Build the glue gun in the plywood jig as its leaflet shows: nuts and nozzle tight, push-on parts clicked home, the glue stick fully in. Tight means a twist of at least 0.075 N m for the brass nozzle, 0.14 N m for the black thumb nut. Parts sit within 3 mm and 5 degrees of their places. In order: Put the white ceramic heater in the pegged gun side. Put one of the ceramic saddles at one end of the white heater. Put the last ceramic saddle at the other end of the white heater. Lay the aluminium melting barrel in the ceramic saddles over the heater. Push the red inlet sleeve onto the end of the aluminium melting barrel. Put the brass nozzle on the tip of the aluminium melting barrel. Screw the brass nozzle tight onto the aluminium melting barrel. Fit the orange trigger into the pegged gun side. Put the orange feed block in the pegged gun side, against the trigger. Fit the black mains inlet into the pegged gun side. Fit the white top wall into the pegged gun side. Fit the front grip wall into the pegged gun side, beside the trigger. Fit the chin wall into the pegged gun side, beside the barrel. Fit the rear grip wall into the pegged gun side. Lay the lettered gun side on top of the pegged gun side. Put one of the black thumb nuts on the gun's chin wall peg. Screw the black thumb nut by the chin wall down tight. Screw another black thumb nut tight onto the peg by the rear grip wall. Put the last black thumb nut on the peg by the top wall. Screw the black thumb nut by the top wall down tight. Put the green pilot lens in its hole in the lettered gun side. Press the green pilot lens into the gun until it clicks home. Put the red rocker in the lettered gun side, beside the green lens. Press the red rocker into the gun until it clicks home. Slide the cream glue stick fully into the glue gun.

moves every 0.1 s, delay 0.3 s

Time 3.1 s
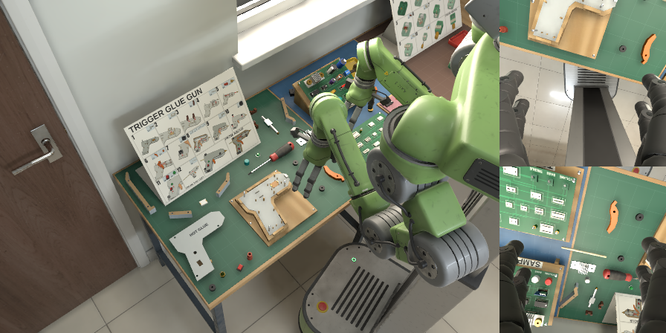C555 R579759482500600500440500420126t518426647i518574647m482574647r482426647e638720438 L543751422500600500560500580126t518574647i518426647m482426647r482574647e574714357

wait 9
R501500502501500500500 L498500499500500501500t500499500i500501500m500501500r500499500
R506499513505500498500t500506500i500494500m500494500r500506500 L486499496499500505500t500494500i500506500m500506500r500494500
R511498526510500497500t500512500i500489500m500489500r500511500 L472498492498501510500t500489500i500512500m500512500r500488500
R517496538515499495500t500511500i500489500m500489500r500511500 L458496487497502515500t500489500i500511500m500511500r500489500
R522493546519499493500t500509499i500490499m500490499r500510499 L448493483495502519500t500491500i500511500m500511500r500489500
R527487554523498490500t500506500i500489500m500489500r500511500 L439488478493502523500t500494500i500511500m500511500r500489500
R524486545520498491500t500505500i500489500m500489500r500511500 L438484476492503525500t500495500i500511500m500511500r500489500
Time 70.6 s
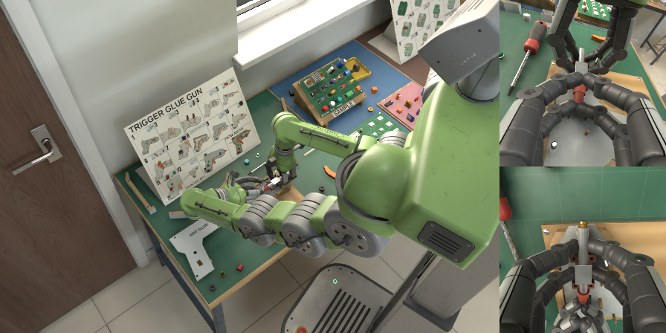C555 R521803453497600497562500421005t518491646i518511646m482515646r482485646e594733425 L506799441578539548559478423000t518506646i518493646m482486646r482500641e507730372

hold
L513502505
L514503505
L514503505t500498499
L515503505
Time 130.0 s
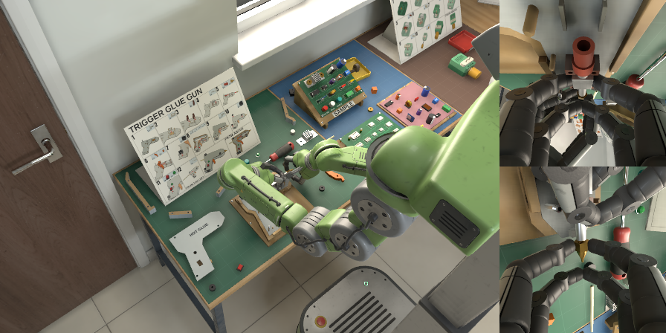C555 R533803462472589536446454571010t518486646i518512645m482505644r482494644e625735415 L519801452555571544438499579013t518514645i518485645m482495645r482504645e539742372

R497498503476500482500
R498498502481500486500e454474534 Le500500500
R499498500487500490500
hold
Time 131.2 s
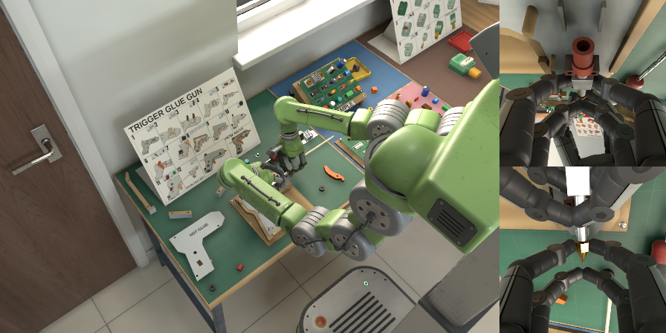C555 R532803463511598486440518578011t518487646i518513646m482506644r482494645e589716438 L519801452555571544438499579013t518514645i518485645m482495645r482504645e539742372

R504502496529500522500t500497499i500502499m500502499r500498499
R504502496532500524500t500497500i500503499m500503500r500497500
R505503496533500525500t500499501i500502500m500506501r500494501
R504502496529499523500t500503501i500497501m500502503r500498503
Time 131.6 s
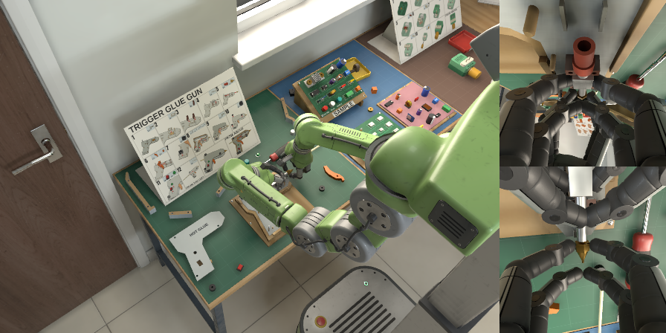C555 R533803462482595524442470576016t518484646i518516646m482508644r482492644e616732420 L519801452555571544438499579013t518514645i518485645m482495645r482504645e539742372

R503502497522499518500i500497501r500500502
R501501498t500505500i500496500m500499501
R500500500499500499500t500501500i500499500r500501500
R499498502487500489500t500505498i500494498m500493497r500506497
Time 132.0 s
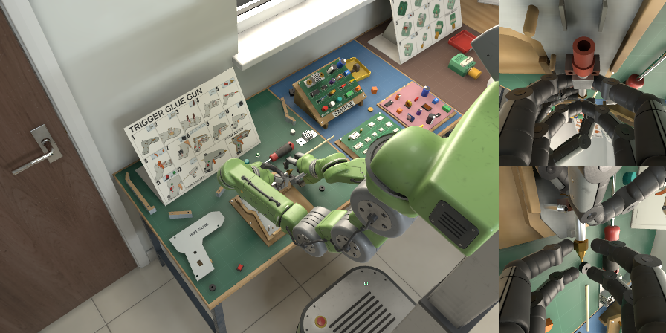C555 R533803462458572555456431557017t518483647i518516646m482512646r482488646e632739413 L519801452555571544438499579013t518514645i518485645m482495645r482504645e539742372

R498497503476500481500t500510495i500486494m500486493r500514493
R497497504469500477500t500515493i500480490m500481490r500519490
R496497504467499475500i500481491m500485492r500515492
R496497504468499476500m500485493r500515493
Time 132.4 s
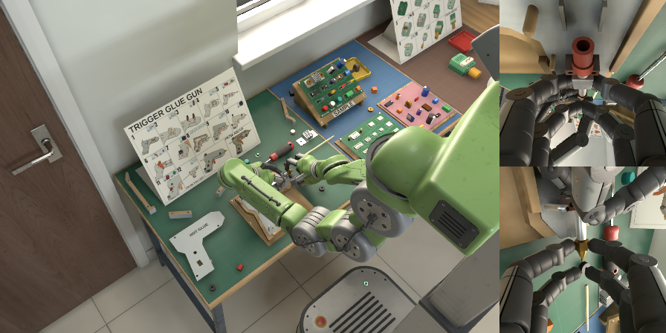C555 R533803462462578550453437562012t518485647i518513646m482508645r482492645e632739413 L519801452555571544438499579013t518514645i518485645m482495645r482504645e539742372

R497498503470500477500
R497498503473500480500
R498498502478500483500
R499498501485500488500t500510496i500486494m500489495r500511495
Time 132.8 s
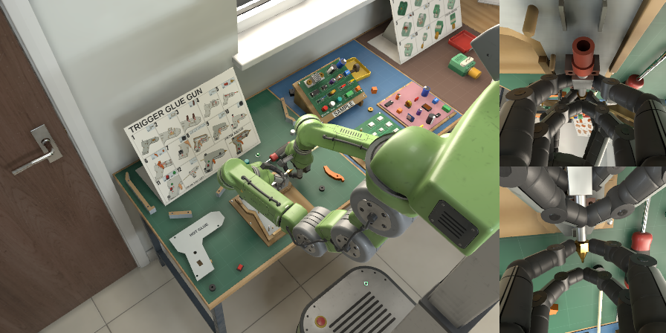C555 R533803463496600505439493579010t518487646i518512645m482505644r482495644e604726428 L519801452555571544438499579013t518514645i518485645m482495645r482504645e539742372

R500498499496500497500t500503498i500495498m500496498r500504498e492496507
R501498498507500507500t500499500i500501500m500501500r500499500
R503499496517500514500t500499500i500501500m500501500r500499500
R504499495523500518500t500498500i500501500m500501500r500498500
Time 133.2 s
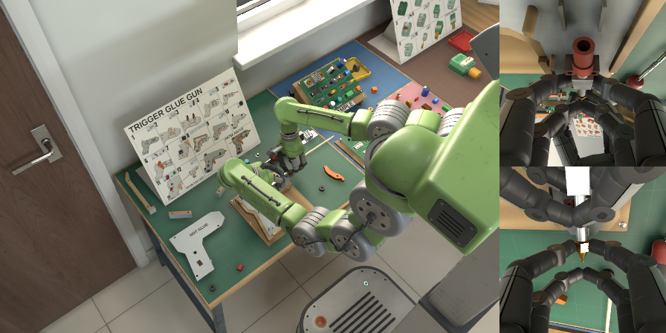C555 R532803463512598485440520578011t518486646i518513645m482506644r482494644e589717438 L519801452555571544438499579013t518514645i518485645m482495645r482504645e539743372

R504501495527500520500t500498500i500502500m500502500r500498500
R504502496530500522500t500498500i500502500m500502500r500498500
R505502496532500524500t501500500
R505502496533500525500i500501500m500505501r500495501
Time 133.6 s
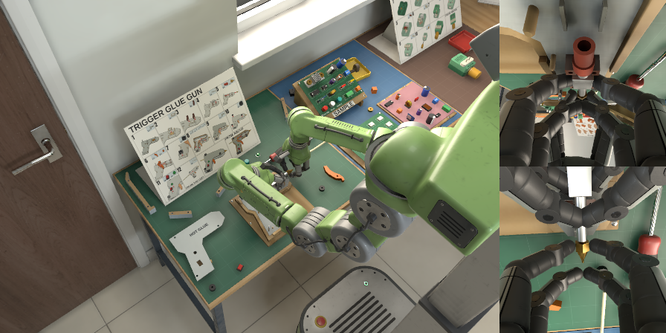C555 R533803462489598514440482578016t518484646i518515646m482508645r482492644e610729424 L519801452555571544438499579013t518514645i518485645m482495645r482504645e539743372

R504502496529499523500t500503501i500497501m500502502r500498502
R502502497522499518500t500503501
R500500498510499509500t500498500i500496500
R500499499498499499500t500502499i500498499m500498499
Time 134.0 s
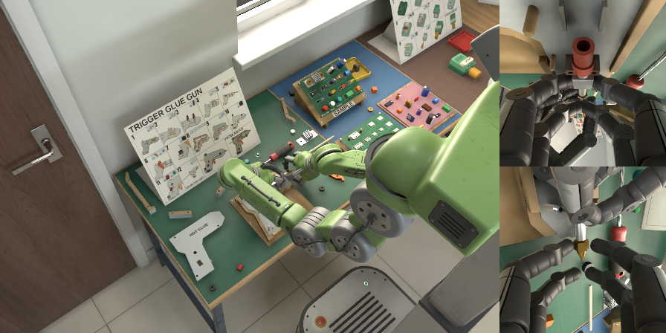C555 R533803462460575553454434560017t519484646i518516646m482512646r482488645e631739413 L519800452555571544438499579013t518514645i518485645m482495645r482504645e539743372

R499498502487500489500t500508497i500492496m500492496r500508496
R498498503477500481500t500514495i500485493m500484493r500515493
R497497504470500477500t500515494i500481491m500482492r500518491
R496497504467500475500m500486493r500514493
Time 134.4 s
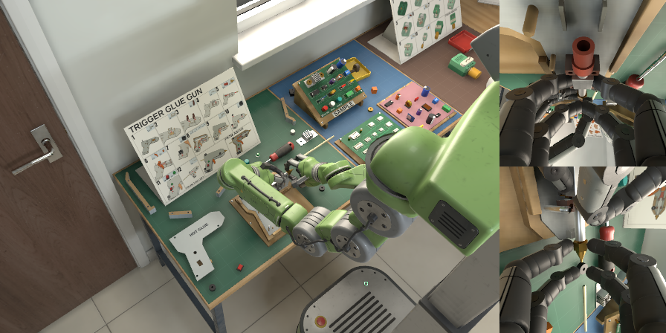C555 R533803462459574553455433559012t518485646i518513646m482509645r482490646e632739413 L519801452555571544438499579013t518514645i518485645m482495645r482504645e539743372

R496497504468500476500t500514494i500480491m500486493r500515493
R497498503470499478500
R497499503473499480500
R498498502478500483500
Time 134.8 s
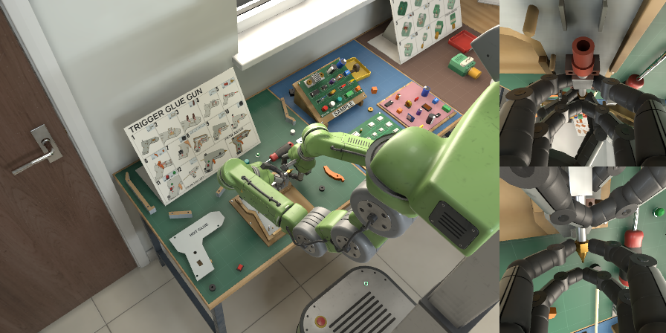C555 R533803462488598515440481578010t518487646i518512645m482505644r482494644e610729423 L519801452555571544438499579013t518514645i518485645m482495645r482504645e539743372

R499498501485500488500t500510496i500485494m500489495r500511495
R501498499496500497500t500504498i500495498m500496498r500504498
R502499498508500506500t500499500i500500499m500501500r500499500
R503499496517500513500t500499500i500501500m500501500r500499500e543529469
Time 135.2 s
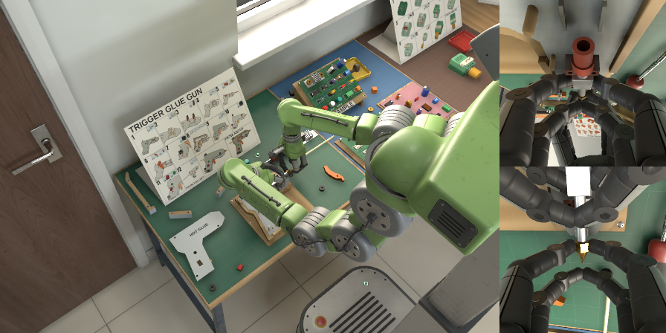C555 R532803463512598484440520577010t518487646i518512645m482505644r482494644e589716438 L519801452555571544438499579013t518514645i518485645m482495645r482504645e539743372

R504499495523500518500t500498500i500501500m500502500r500498500
R504501495527500521500t500498500i500502500m500502500r500498500
R504502496530500523500t500497500i500502500m500503500r500497500
R504502496531500524500t500499500i500502499
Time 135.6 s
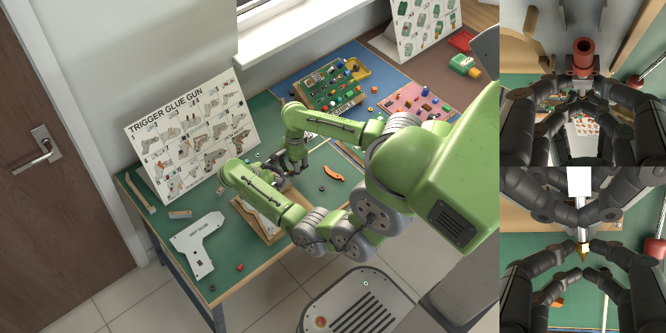C555 R532802462497600504439495579014t518485646i518515646m482507644r482492645e603725428 L519801452555571544438499579013t518514645i518485645m482495645r482504645e539743372

R504502497532500525500m500504500r500496500
R503502497529500523500t500504500i500497501m500502502r500499502
R502502496522499518500i500498501
R501500498511499509500t500499500i500497501
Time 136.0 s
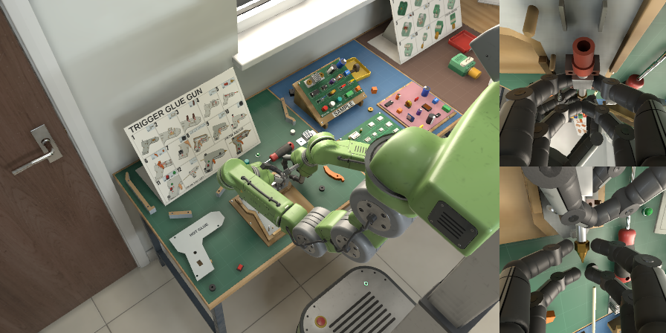C555 R533803462466583544450444566019t518483646i518517645m482510644r482489644e627736414 L519801452555571544438499579013t518514645i518485645m482495645r482504645e539743372

R500499500499500499500i500496500
R499498502487500489500t500503499i500497499m500497499r500503499
R498498503476500481500t500510497i500491496m500491496r500510496
R497497503470500477500t500514495i500485493m500484492r500516492
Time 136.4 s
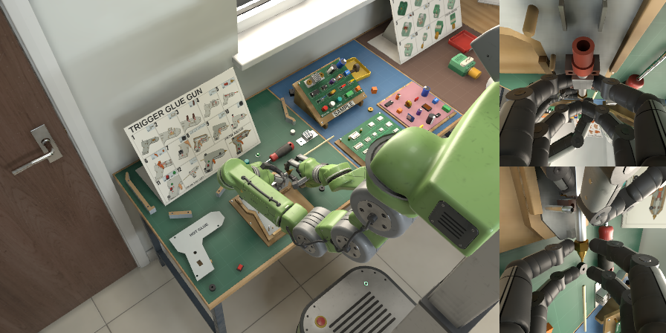C555 R533803462456569557458428555016t518483647i518514647m482512646r482488646e634739412 L519801452555571544438499579013t518514645i518485645m482495645r482504645e539743372

R496497503467500475500t500515494i500481491m500483491r500517491
R496497503468499476500m500486493
R496498503471499478500i500480491m500486493
R497498503474500480500r500514493
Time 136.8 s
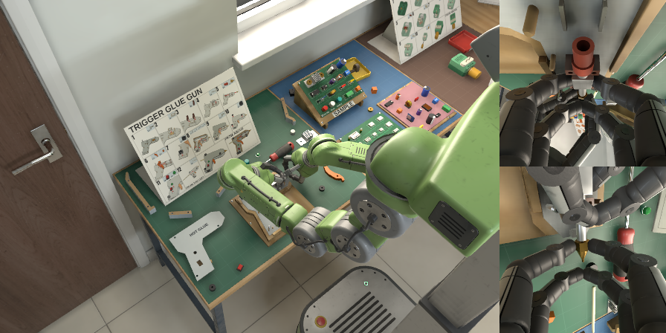C555 R533803462476592531444461573011t518486646i518513646m482506644r482494644e623734416 L519801452555571544438499579013t518514645i518485645m482495645r482504645e539743372

R498498502478500484500
R498498501483500488500e460476530 Le500500500
R499498500490500493500
hold
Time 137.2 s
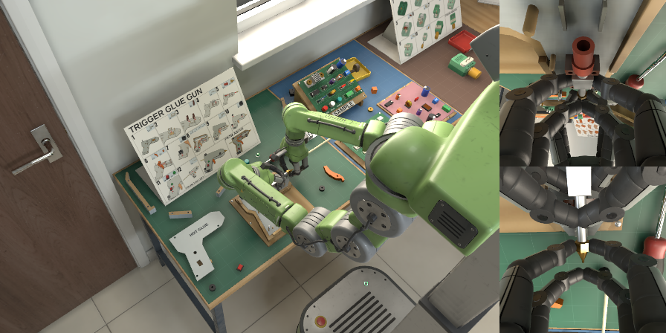C555 R532803463508599489439513578010t518487646i518513646m482506643r482495644e593719435 L519801452555571544438499579013t518514645i518485645m482495645r482504645e539743372

hold
R501498499500500500500
hold
Rt500510496i500483493m500488495r500512495
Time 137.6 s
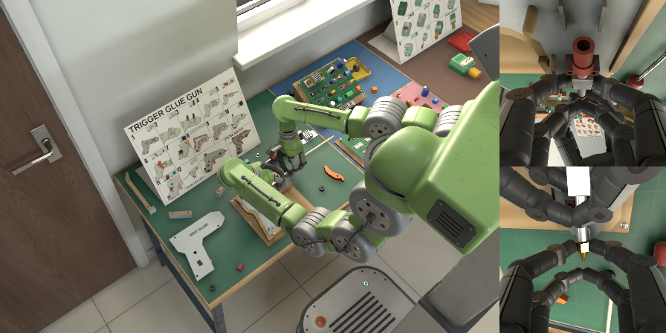C555 R532803463514597481440524577010t518487646i518513646m482506643r482495644e587715440 L519801452555571544438499579013t518514645i518485645m482495645r482504645e539743372

R500500499505500504500t500504498i500493497m500495498r500505498
R501500498511500508500t500499500i500500499m500501500r500499500
R503500497517500513500t500499500i500501500
R503500496522500517500t500498500i500502500m500502500r500498500
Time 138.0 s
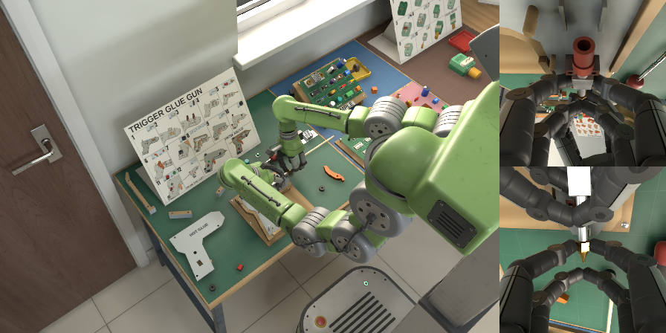C555 R532803463513598483440521577011t518487646i518513646m482506644r482494644e589716438 L519801452555571544438499579013t518514645i518485645m482495645r482504645e539743372

R504501496525500519500t500498500i500502500m500502500r500498500
R504501496529500522500t500497500i500503500m500503500r500497500
R504502496531500524500t500499500m500502500
R505503496533500525500i500501500m500505501r500495501
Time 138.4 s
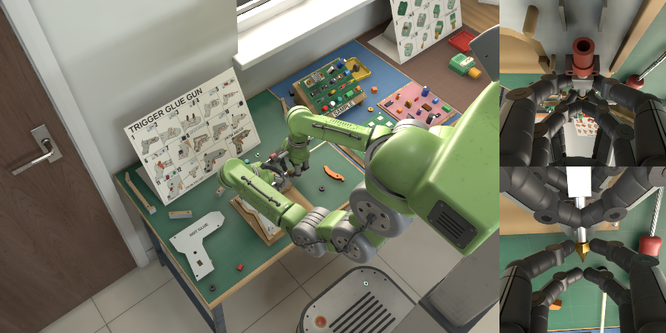C555 R532803462491599512440485578016t518484646i518516646m482508644r482492644e608727425 L519801452555571544438499579013t518514645i518485645m482495645r482504645e539743372

R504503496530499523500t501504500i500496500m500501502r500499502
R503502496524499518500t501499500m500500502
R501501498514499511500
R500499500501499501500t500500501m500501500r500499500
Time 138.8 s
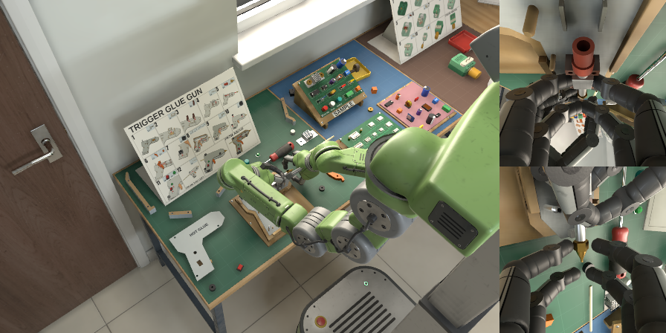C555 R533803462464580548451441564019t518483646i518517646m482512645r482488645e626736415 L519801452555571544438499579013t518514645i518485645m482495645r482504645e539743372

R499499501488500491500t500505499i500496498m500496498r500504498
R498498503478501483500t500510497i500489496m500489495r500511495
R497497503471500478500t500514494i500482492m500482492r500518492
R497497503468500475500t500514494i500481491m500485492r500516492
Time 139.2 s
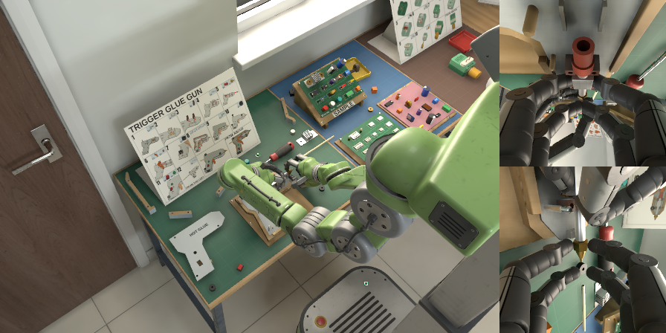C555 R533803462459573554455432558014t519484647i518513646m482511646r482489646e632738413 L519801452555571544438499579013t518514645i518485645m482495645r482504645e539743372

R496497503468500475500i500481491m500485493r500515493
R497498503470500478500
R497498503473500480500
R498498502477500483500
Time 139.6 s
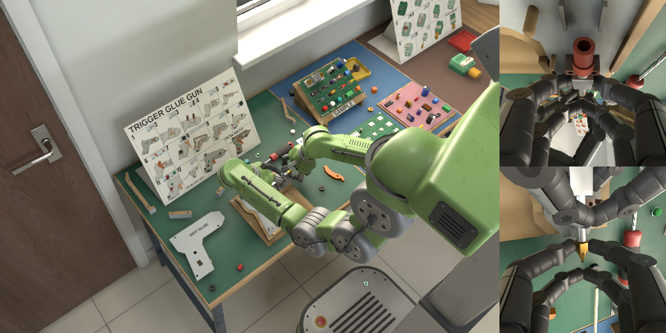C555 R533803462488598518440478577010t519486646i518512645m482506644r482495644e611729423 L519801452555571544438499579013t518514645i518485645m482495645r482504645e539743372

R498498502482500486500t500512495i500483492m500487493r500513493e456476532 Le500500500
R500498500493500495500t500505498i500492497m500494497r500506497
R501498498504500504500t500499500i500500501m500501500r500499500
R503499496514500511500i500501500
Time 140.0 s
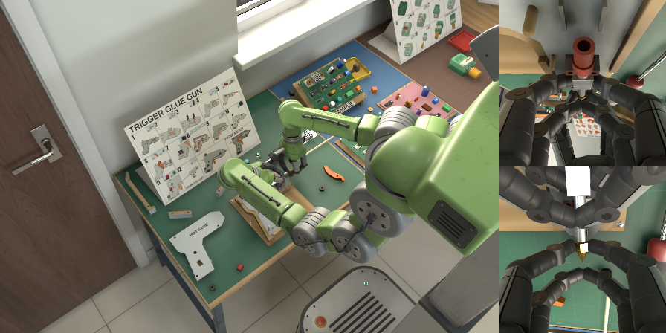C555 R532803463512598485440519578010t519486646i518512645m482506644r482495644e589717437 L519801452555571544438499579013t518514645i518485645m482495645r482504645e539743372

R503499496521500516500t500498500i500501499m500501500r500499500
R504500495525500519500t500498500i500502499m500502500r500498500
R504501496528500522500t500497500m500502500r500498500
R504502496531500524500t500499500i500502500
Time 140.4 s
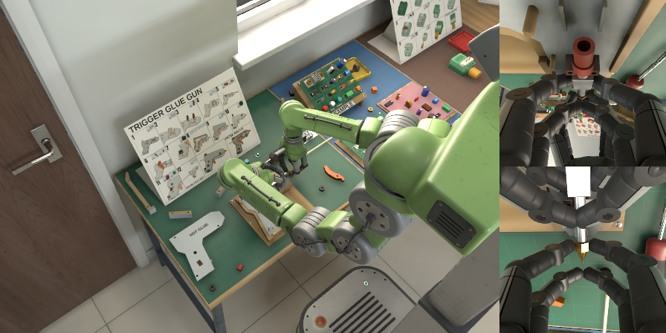C555 R532803462500600501439499579014t519485646i518514646m482507644r482493644e601724429 L519801452555571544438499579013t518514645i518485645m482495645r482504645e539743372

R505502496533500525500t500501500i500501500
R504502496532499524500t500502501i500499501m500502502r500498502
R503502497525499519500t500503501i500497501
R501501497516499513500t500504501
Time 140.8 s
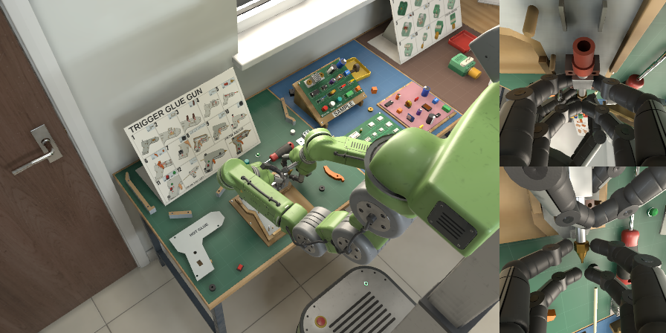C555 R533803462473589536446455571018t519482646i518516646m482509644r482491644e619733418 L519801452555571544438499579013t518514645i518485645m482495645r482504645e539743372

R500499499503499503500t500503500i500496501
R499498501491500494500t500505498i500495498m500495498r500505498
R498497503480500484500t500509495i500487494m500487494r500513494
R497497503472500478500t500514493i500483491m500483491r500517491
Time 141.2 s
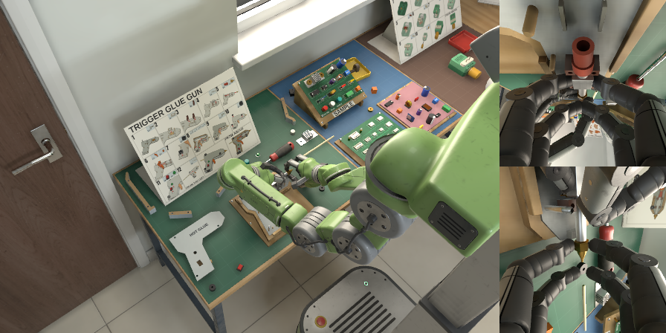C555 R533803461455567559459426553013t518485647i518515647m482511646r482489646e634740412 L519801452555571544438499579013t518514645i518485645m482495645r482504645e539742372

R496497503468500476500m500487493r500513493
R496497504468500476500t500513494i500482492m500486493r500514493
R497497504470499477500
R497497503472499479500m500486493r500514493
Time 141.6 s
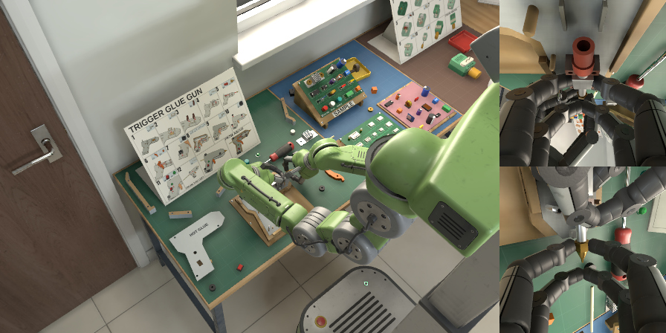C555 R533803462474590535445456571010t518487646i518512646m482506644r482495644e624735415 L519801452555571544438499579013t518514645i518485645m482495645r482504645e539742372

R498498502476500482500
R498498502481500485500e454473534 Le500500500
Rt500507497i500490496m500493497r500507497
R501497499502500502500t500499500i500499500m500499500r500501500
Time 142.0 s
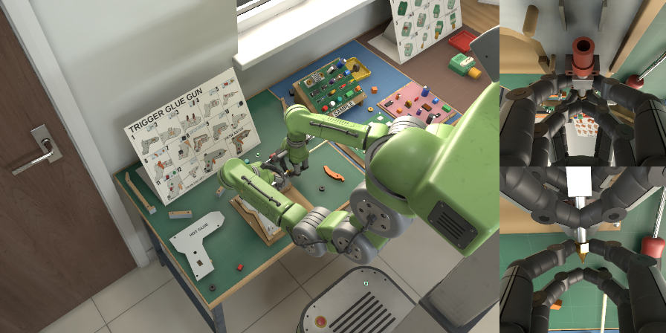C555 R532803463506600493439510579010t518487646i518512646m482506644r482495644e595720434 L519801452555571544438499579013t518514645i518485645m482495645r482504645e539743372

R502498497513500511500i500501500m500501500r500499500
R504499495520500516500t500499500i500501500m500501500r500499500
R504500495523500518500t500499499i500502499m500502499r500498499
R504501496527500521500t500497500i500502500m500502500r500498500
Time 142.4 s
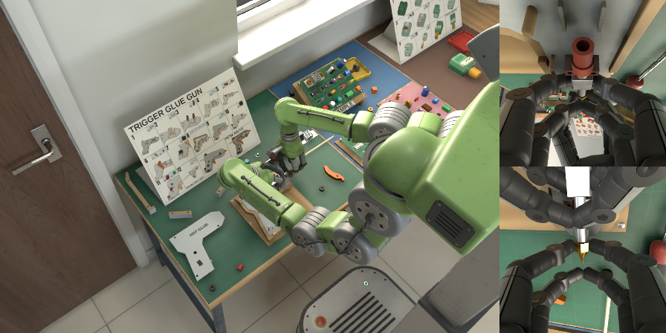C555 R532803463509599489439515578012t518485646i518514646m482507644r482494644e590718437 L519801452555571544438499579013t518514645i518485645m482495645r482504645e539742372

R504502497531500523500t500499500i500502499m500502500r500498500
R505503496532500525500t500499500i500501500m500505501r500495501
R504503496532500525500t500500501i500499501m500503503r500497503
R503502497526499520500t500503501i500497501m500501503r500499503
